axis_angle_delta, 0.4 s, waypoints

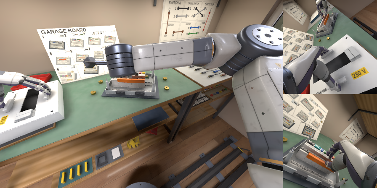R 545 36 111, 43 -4 -90, 90 -9 44, 20, tips 15 30 124, 24 64 125, 6 64 125, -10 40 66, -21 39 59. L 425 444 70, 1 -2 -100, -52 85 -2, 96, tips 15 24 117, 21 -113 120, 4 -113 122, -13 -113 119, -28 -104 102. Base. Head -2 41. Camera 134 -3 336, 75 -3 -66, -4 -100 0

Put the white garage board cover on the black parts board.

right position: 0.1 0.0 -2.5; rotation: 0.05 -0.01 -1.00 0.3; index: 0.0 0.0 0.0; middle: 0.0 0.0 -0.1; ring: 0.0 0.0 0.0; little: 0.0 0.0 0.0
left position: 0.0 0.0 0.1; rotation: 0.78 -0.62 -0.05 0.2; thumb: 0.1 0.5 -0.3; index: 0.0 -0.5 -0.3; middle: 0.0 -0.5 -0.3; ring: 0.0 -0.5 -0.3; little: 0.0 -0.5 -0.3
